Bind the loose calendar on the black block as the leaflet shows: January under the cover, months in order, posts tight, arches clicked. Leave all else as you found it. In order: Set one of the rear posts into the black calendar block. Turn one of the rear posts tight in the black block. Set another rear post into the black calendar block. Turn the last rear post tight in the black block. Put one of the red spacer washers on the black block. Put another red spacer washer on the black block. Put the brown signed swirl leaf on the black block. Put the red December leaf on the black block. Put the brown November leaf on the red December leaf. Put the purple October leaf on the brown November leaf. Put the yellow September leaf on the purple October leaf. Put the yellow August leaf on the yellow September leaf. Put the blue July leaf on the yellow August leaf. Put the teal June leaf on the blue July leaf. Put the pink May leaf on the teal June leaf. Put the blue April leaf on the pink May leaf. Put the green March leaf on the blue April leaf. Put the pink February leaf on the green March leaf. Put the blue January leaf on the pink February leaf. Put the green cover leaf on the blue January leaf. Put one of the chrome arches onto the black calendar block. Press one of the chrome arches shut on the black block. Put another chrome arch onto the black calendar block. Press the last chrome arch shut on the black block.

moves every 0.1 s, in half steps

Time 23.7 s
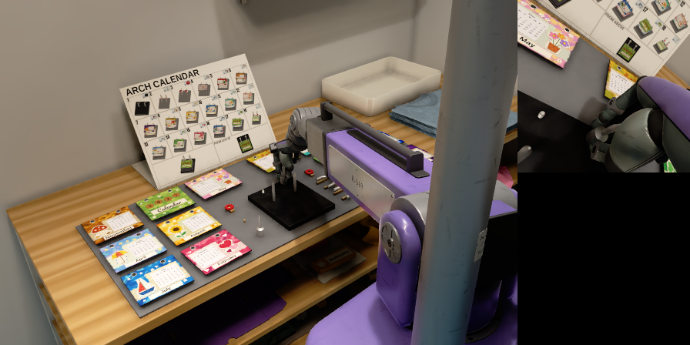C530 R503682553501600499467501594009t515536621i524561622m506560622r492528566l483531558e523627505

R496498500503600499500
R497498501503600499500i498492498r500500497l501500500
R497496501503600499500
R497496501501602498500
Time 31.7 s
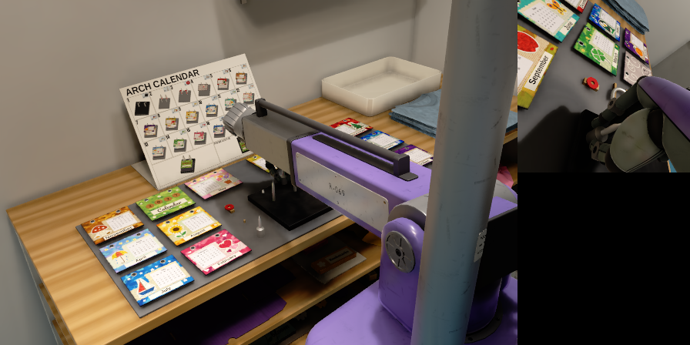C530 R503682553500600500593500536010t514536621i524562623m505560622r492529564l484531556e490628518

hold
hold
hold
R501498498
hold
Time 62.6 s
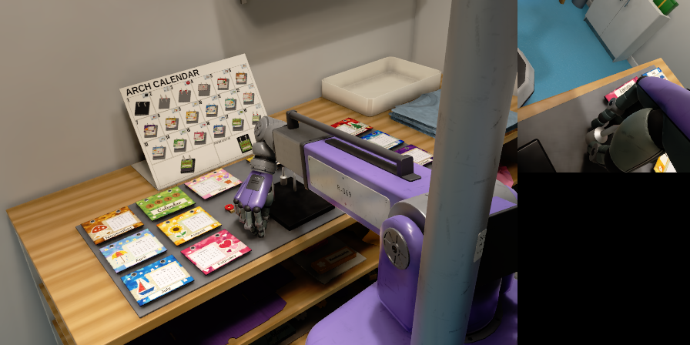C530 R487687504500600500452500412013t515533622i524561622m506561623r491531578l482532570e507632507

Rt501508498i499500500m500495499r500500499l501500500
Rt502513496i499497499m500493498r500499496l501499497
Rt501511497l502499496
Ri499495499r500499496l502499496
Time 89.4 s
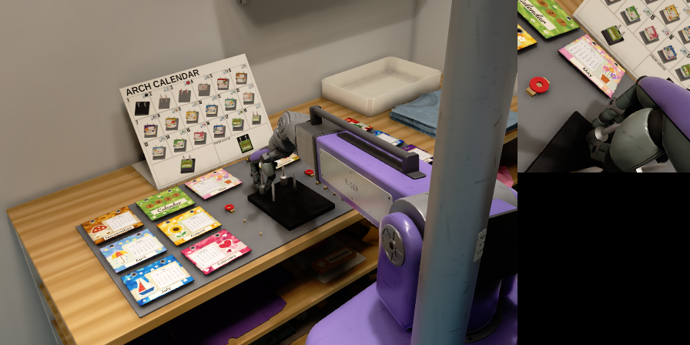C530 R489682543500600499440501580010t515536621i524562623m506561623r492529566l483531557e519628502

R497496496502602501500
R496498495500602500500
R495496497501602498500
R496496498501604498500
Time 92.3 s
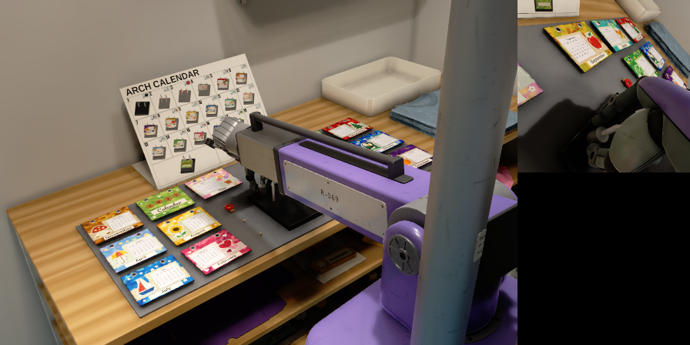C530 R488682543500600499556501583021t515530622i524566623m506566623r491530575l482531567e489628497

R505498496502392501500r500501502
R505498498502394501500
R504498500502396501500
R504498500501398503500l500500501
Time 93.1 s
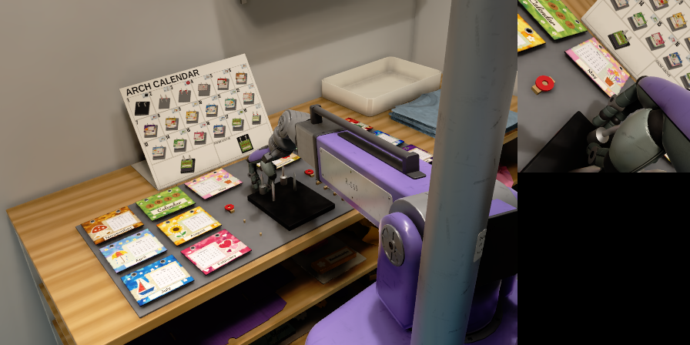C530 R489682543501600500422501562021t515530622i524566623m507566622r492531578l482532569e520627505

R504498502501390503500l500500501
R503498504499392502500
R501498503499392502500r500500501
R501498503497392501500
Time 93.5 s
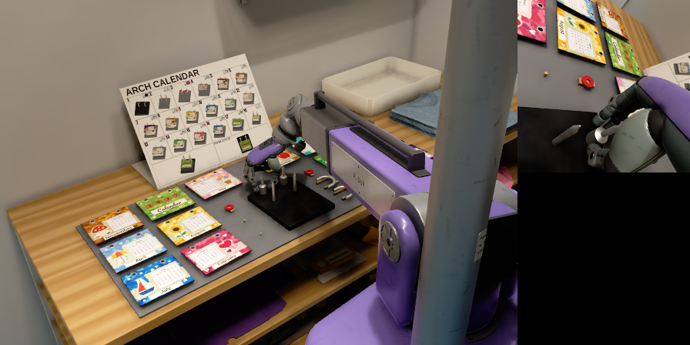C530 R489682543500600501401500489021t515530622i524566623m507566622r492531578l481532570e522628525

R502498501497392501500
R501498503498394499500
R501498503498394499500
R499496502498416499500r500500499
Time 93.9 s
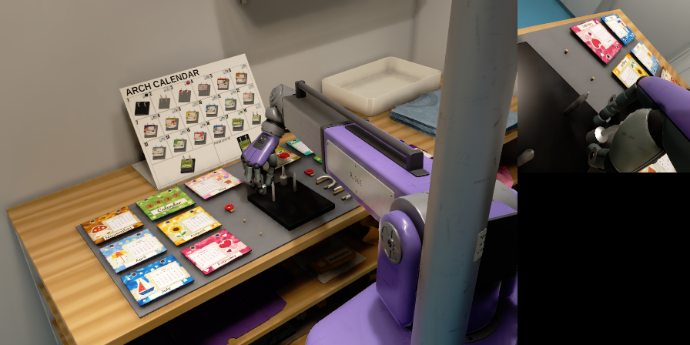C530 R489682544500600501436501423021t515530622i524566623m507566622r492531579l482532570e512628543

R500496500498456499500
hold
hold
hold
Rt500501500
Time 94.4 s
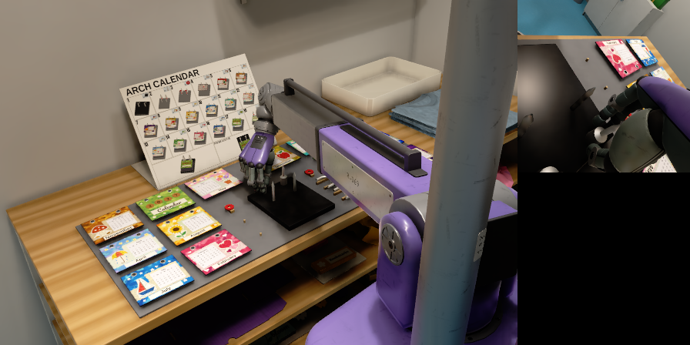C530 R489682544500600500452500412021t515530622i524566623m507566622r492531578l482532570e507628546

Rt500504500i500497500m500496500
hold
Rt500504500i500496500m500496500
Rt500504500i500496499m500501500
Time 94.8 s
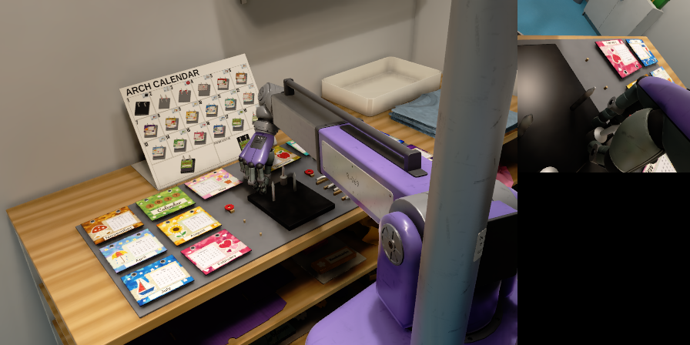C530 R489682544500600500452500413014t515533622i524563623m507563623r492531578l482532570e507628546

Rt500501500
Rt500503499i499500500m500497499
Rt501509496i498497499m499494498r500499497l501500498
R501498498500506500500r500499496l502499496
R501500498500542500500t501510496i499494499m500495498r500499496
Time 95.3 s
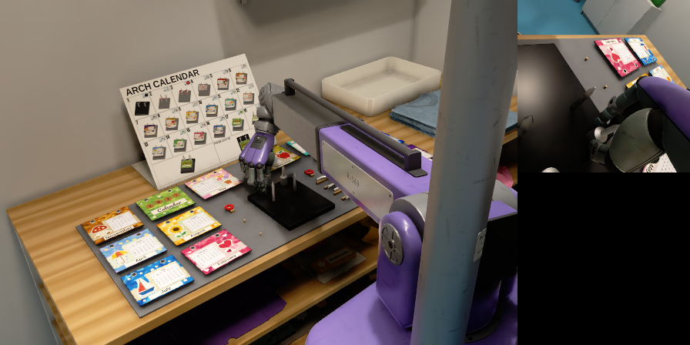C530 R489682544500600500447500415012t515535621i523562622m506561622r492530575l482532567e507628546

R502498496500582500500r500499496l502500496
R502498496501602503500t501510497i499493499r500499496l502500496
R502498496501606503500t502512495m500494498r500499496l501499496
R502498496502608501500t503514495i499493498r500499496l500499496
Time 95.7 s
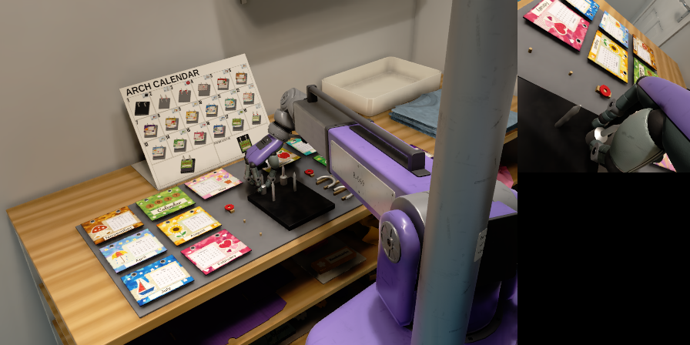C530 R489682544500600500404500470011t514535621i524561623m507561622r492529571l484531562e520628534

R502498496500608500500t503516494i499493498m499493498r500499496l500499496
R501498494502608501500r500499496
R500498496502606501500r500499496l501500498
R500498496502606501500r500500496l500501498
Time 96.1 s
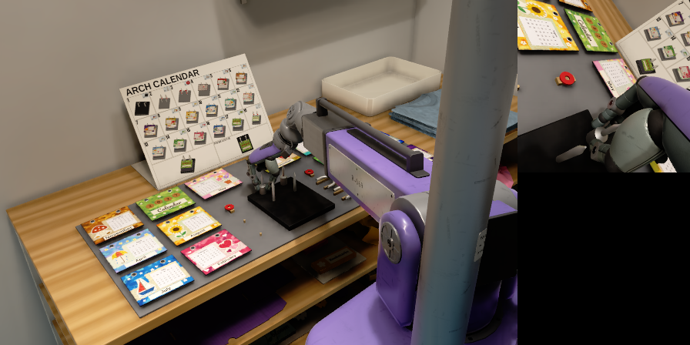C530 R489682543500600499411500546010t515536621i524561622m506561623r492528567l484530558e523628513

R498498495502606501500
R497498496503604499500
R497498496501604498500t502514494i498492498m500492496r500501497
R496498498501602498500
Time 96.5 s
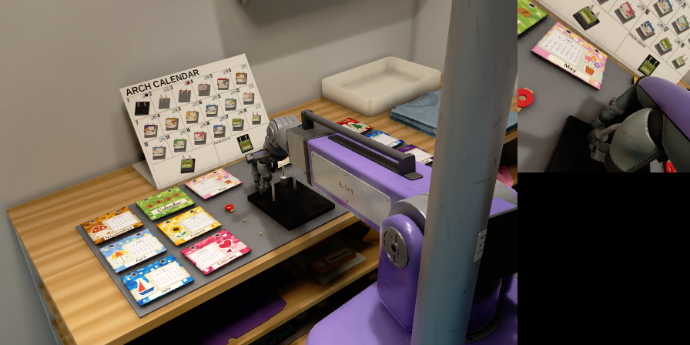C530 R489682543499600499466501594010t515537621i524562623m506561622r492529565l483531557e514627497

R496498498503602499500
R496496498503604499500
R497496501501606498500
R497496501501608498500
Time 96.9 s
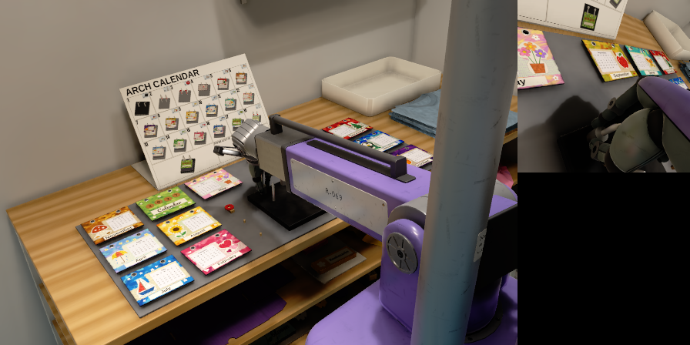C530 R488682543498600500539501592010t514537621i524561623m506562622r492529564l483531557e497628494

R497496501499608497500
R499496502499608497500
R499496502499606497500t504513495m500490496
R500496500499572497500
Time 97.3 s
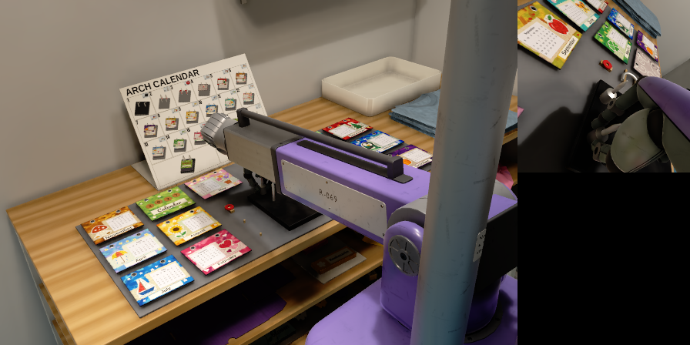C530 R488682543499600501591500542010t512537620i524561622m506562623r492529564l483531557e480628506

R500496500498530499500
R501496498498508499500t506513495
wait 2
Rt502508497i499496499m500494498r500500499
Rt500501500i500499500m500499500r500500499
Rt500499500i500501500m500501500r499500500
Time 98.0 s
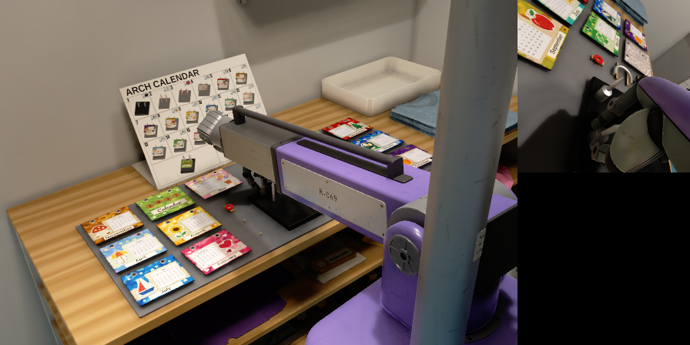C530 R488682544500600500594500535012t514535621i524561623m507563623r492529564l483531557e477628509

Rr499500500
Rt500499500i500501500m500500499r500500499
Ri500501500m500501500r500500499
Rt500496500i500504500m500504500
Rt501494500i499507499m500505499r500500504l500500502
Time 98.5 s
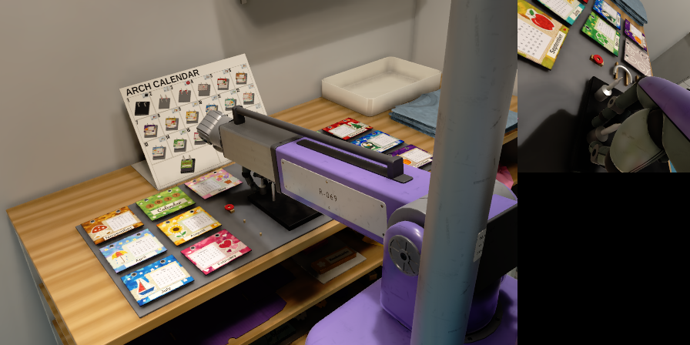C530 R488682543500600500594500535018t514532621i524565623m506567623r492529564l483531557e477628509

Rt501494500i499508499m500503499r500499506l500499506
Rt501496501i500504500m500501500r499501509l500500510
R503494499t501497501i500499501l500500508
R503484499l500502507
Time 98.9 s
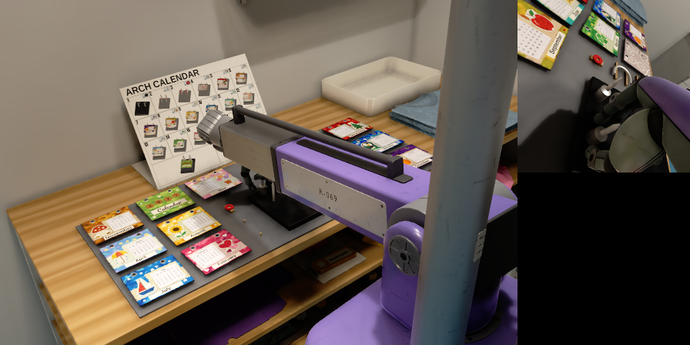C530 R488682543500600500594500535027t515527622i523569623m507569623r491530574l482531566e477628509

R503468499r500501503l500502505
R501448498
R501440498r500501502
R503450499l500500502
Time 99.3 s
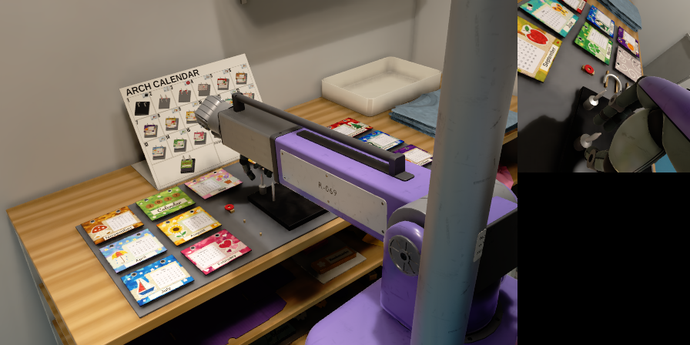C530 R488671543500600500594500535027t515526622i523568623m507569623r491531578l482532569e477620509

R503470499
R502486501
hold
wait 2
Rt500498500i500504500m500498499
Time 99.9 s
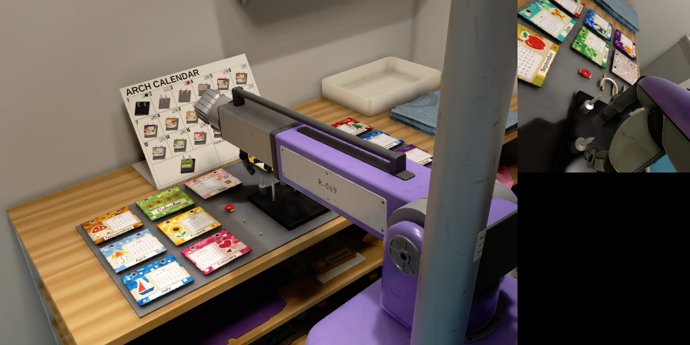C530 R488669543500600500594500535027t515526622i523568623m507569623r491531578l482532570e477617509

Rt500488502i499515500m499488494
Rt500475502i497526498m498480484
Rt500469500i496529496m499472471
Rt500475498i495521495m501481476
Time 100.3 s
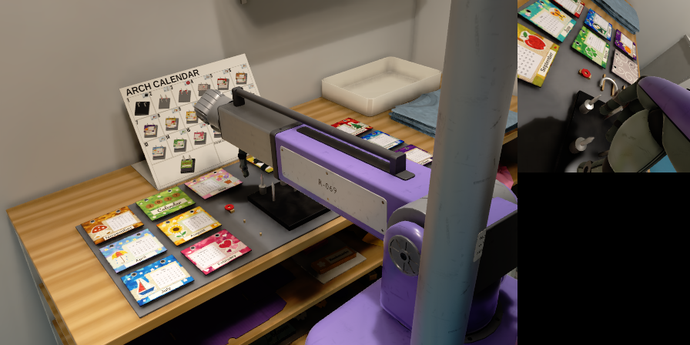C530 R488669543500600500594500535051t515504624i521593622m505548606r491531578l482532570e477617509

Ri495510497m501491484
Rm501496491
hold
Rt500501500i499499500m500498496
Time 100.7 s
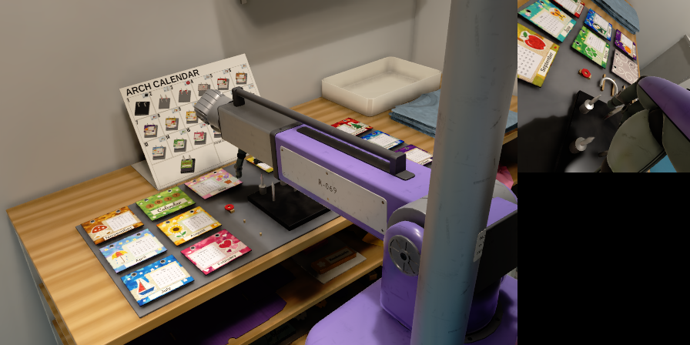C530 R488669543500600500594500535065t515490622i516603619m506537588r491531578l482532570e477617509

R501498498500496500500t500505500i499496501
R501498498500492500500t500508500i500493502
R503498499500484500500t500510500i500491503
R503498499502474501500t500510499i500492502
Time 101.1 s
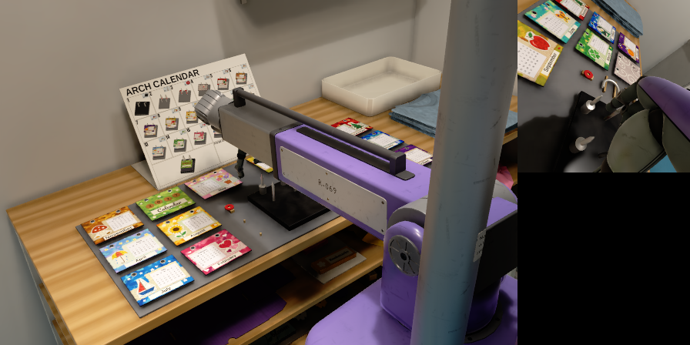C530 R488669543500600500591500541053t515498622i515596621m506536587r491531578l482532570e478617508

R503498499502468501500t500510495i500492497
R503498499500464500500t500511488i500491491
R504498500500462500500t500509487i500490486
R504498500500462500500t501509489i501490486
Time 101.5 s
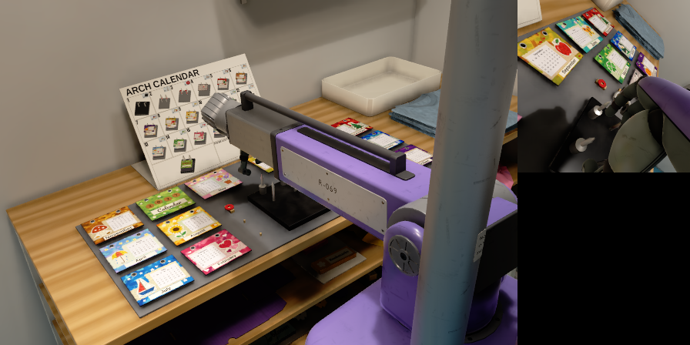C530 R488669543500600500578500562033t515512612i515584613m506536587r491531578l482532570e483617502

R503498499502462501500t501509493i501490492
R501498498502462501500t502510496i502490497
R503498499502462501500t501507498i501496499
R503498499500464500500t500505499i500497499m500500499r500500498l501500499
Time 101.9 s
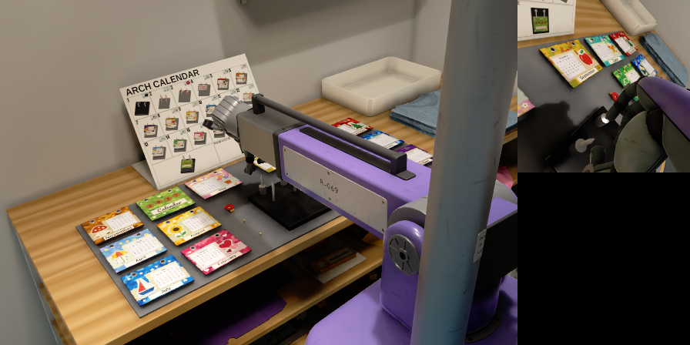C530 R488669543500600500558500582016t517523605i517572606m506536586r491531578l482532570e489617497

R504498500500464500500t500500499i500498500m500500501r500500499l500501500
R503498499500462500500t500502499i500496500m500500501
R503498499501462503500t500500499i500498499m500500501
R503498499502462501500t500505499i501494498m500499497r500499497l501499498
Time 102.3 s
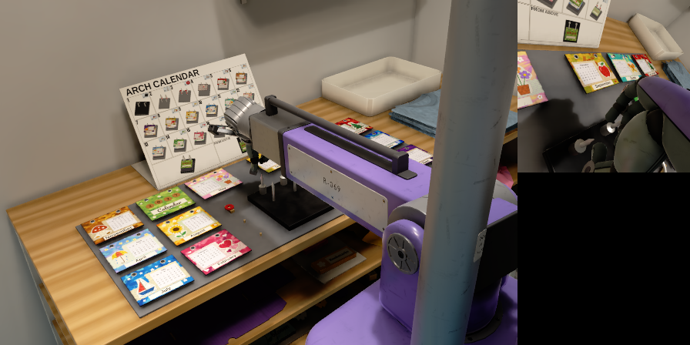C530 R488669543500600500534500594013t517525604i517570605m506536587r491531578l481533570e495617494

R504498500502462501500t500501500i500499500m500501500r500500501l501500501
R503498499500462500500i500499500m500501500r500500501
R503498499500464500500i499501501m500501502
R503498499500464500500i500501500
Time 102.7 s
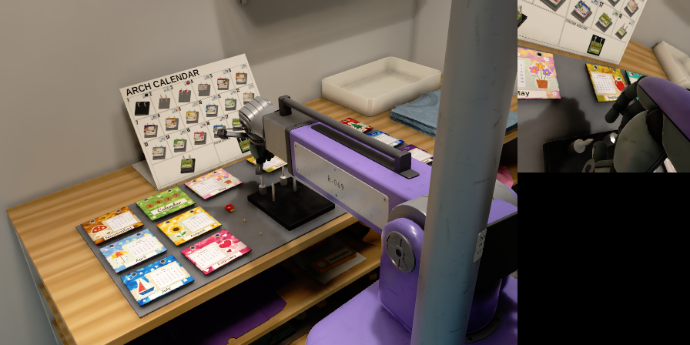C530 R489669544500600500507500600011t517526604i517568605m506536586r491531579l482532570e502617493

R503498499499462502500
R504500500499464502500
R502504501502468501500
R500510500502476501500
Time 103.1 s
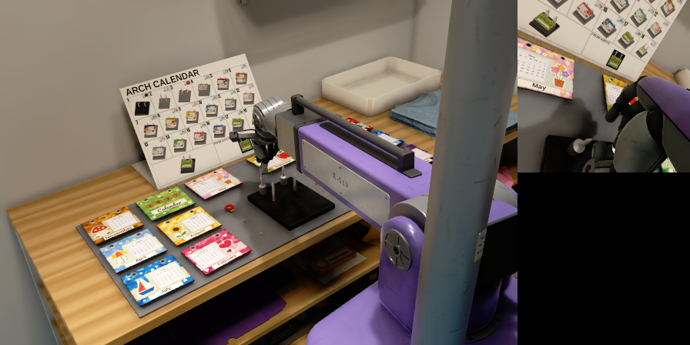C530 R489669544500600500481500598012t517526604i518569605m506536587r491531579l482532570e508617494

R503516499500486500500
R503520499
R501514498
R501504498
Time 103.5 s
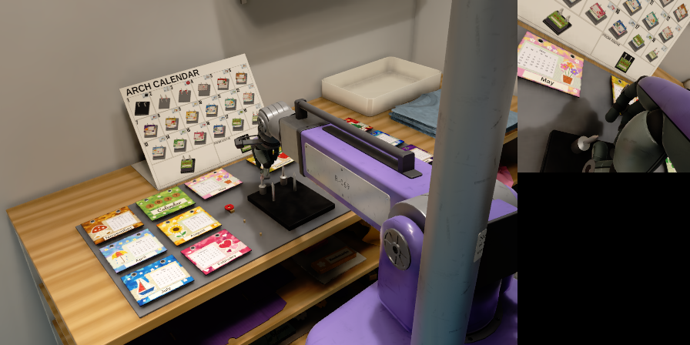C530 R489673544500600500475500597012t517526604i518569605m506536587r491531579l482532570e510620495

hold
hold
R502510501500502500500
R504526502
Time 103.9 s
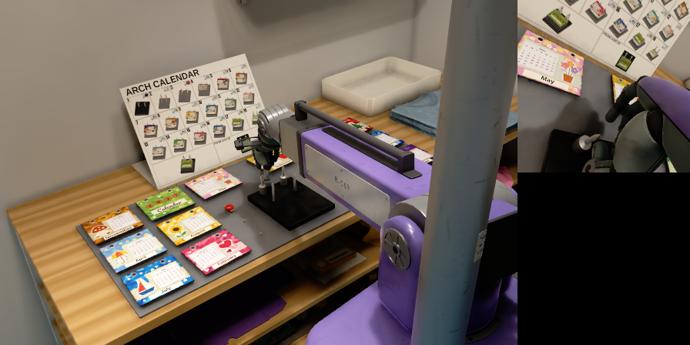C530 R489675544500600500476500597012t517526604i518569605m506536587r491531579l482532570e510621495

R504548502500502500500
R502562501
R500556500
R501538498
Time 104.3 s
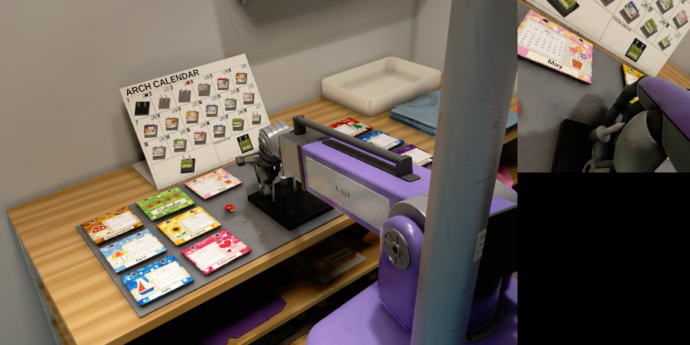C530 R489686544500600500476500597012t517526604i518569605m506536587r491531579l482532570e510630495

R501518498
hold
Rt500501500
hold
R503500499
Rt500503500i500497500
Rt500505500i500496500
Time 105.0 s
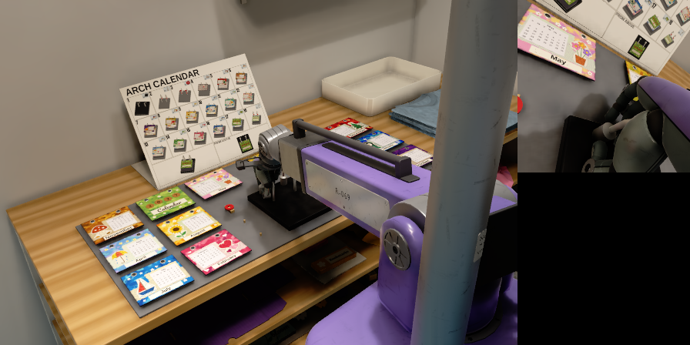C530 R489687544500600500477500597010t518527604i518569605m506536587r491531579l482532570e509632495

R502498501499500502500i501496500
Ri501495500
Rt499501500i500495499
Rt499497500i500495499
